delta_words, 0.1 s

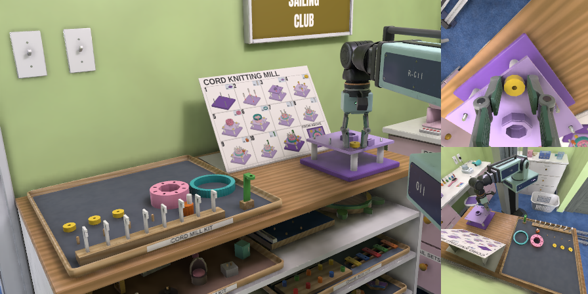R 344 322 1089, 0 100 0, -99 0 12, 34. Base. Camera 421, -1 28 96, 100 5 0

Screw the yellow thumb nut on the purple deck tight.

R right 0 ccw 1 B500500500
